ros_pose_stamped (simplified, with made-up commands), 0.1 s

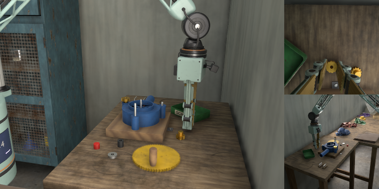R 846 143 37, 0 0 -100, -13 -99 0, 28. Base. Camera 877 -734 407, -22 93 -30, 97 23 1
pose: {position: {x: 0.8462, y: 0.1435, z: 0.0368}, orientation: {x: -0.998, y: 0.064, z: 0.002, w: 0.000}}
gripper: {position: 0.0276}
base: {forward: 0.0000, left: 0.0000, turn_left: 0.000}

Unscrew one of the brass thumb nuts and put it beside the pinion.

pose: {position: {x: 0.8462, y: 0.1435, z: 0.0268}, orientation: {x: -0.995, y: 0.103, z: 0.002, w: 0.000}}
gripper: {position: 0.0000}
base: {forward: 0.0002, left: 0.0001, turn_left: 0.000}
